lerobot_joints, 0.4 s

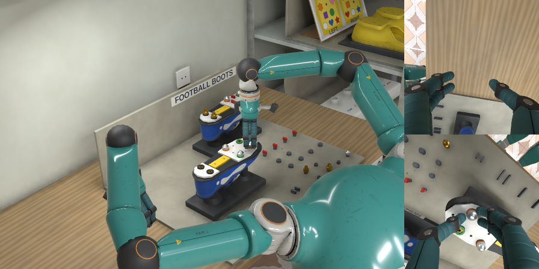R joints 151 45 -94 84 -56 89 104, 499 -4 172, -3 1 -100, -80 59 3, 19, tips 0 -19 145, 12 16 147, -12 18 147. L joints 141 122 -83 114 -68 112 49, 349 457 177, 0 -1 -100, 91 41 0, 62, tips 0 40 145, 12 -39 146, -12 -39 147. Torso joints 333. Base. Camera -741 850 1076, 76 -42 -50, -51 -86 -5
{"right_j1.pos": 150.8, "right_j2.pos": 44.8, "right_j3.pos": -94.2, "right_j4.pos": 83.6, "right_j5.pos": -55.8, "right_j6.pos": 89.3, "right_j7.pos": 103.8, "right_grip.pos": 15, "right_thumb_x.pos": 0.0, "right_thumb_y.pos": -18.8, "right_thumb_z.pos": 145.0, "right_index_x.pos": 11.5, "right_index_y.pos": 16.0, "right_index_z.pos": 146.6, "right_middle_x.pos": -11.5, "right_middle_y.pos": 17.8, "right_middle_z.pos": 146.7, "left_j1.pos": 141.4, "left_j2.pos": 122.5, "left_j3.pos": -82.9, "left_j4.pos": 113.7, "left_j5.pos": -67.8, "left_j6.pos": 112.0, "left_j7.pos": 49.0, "left_grip.pos": 49, "left_thumb_x.pos": 0.0, "left_thumb_y.pos": 40.4, "left_thumb_z.pos": 145.1, "left_index_x.pos": 11.5, "left_index_y.pos": -39.1, "left_index_z.pos": 146.4, "left_middle_x.pos": -11.5, "left_middle_y.pos": -38.9, "left_middle_z.pos": 146.6, "t1.pos": 333.1, "forward.pos": 0.0, "left.pos": 0.0, "turn_left.pos": 0.0}

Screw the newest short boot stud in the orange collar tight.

{"right_j1.pos": 146.4, "right_j2.pos": 43.2, "right_j3.pos": -87.1, "right_j4.pos": 81.6, "right_j5.pos": -60.1, "right_j6.pos": 95.1, "right_j7.pos": 55.8, "right_grip.pos": 16, "right_thumb_x.pos": 0.0, "right_thumb_y.pos": -19.2, "right_thumb_z.pos": 144.7, "right_index_x.pos": 11.5, "right_index_y.pos": 18.6, "right_index_z.pos": 146.6, "right_middle_x.pos": -11.5, "right_middle_y.pos": 18.1, "right_middle_z.pos": 146.7, "left_j1.pos": 141.5, "left_j2.pos": 122.4, "left_j3.pos": -82.8, "left_j4.pos": 113.6, "left_j5.pos": -67.7, "left_j6.pos": 112.2, "left_j7.pos": 49.1, "left_grip.pos": 50, "left_thumb_x.pos": 0.0, "left_thumb_y.pos": 40.6, "left_thumb_z.pos": 145.1, "left_index_x.pos": 11.5, "left_index_y.pos": -39.4, "left_index_z.pos": 146.4, "left_middle_x.pos": -11.5, "left_middle_y.pos": -39.3, "left_middle_z.pos": 146.6, "t1.pos": 332.0, "forward.pos": 0.0, "left.pos": 0.0, "turn_left.pos": 0.0}
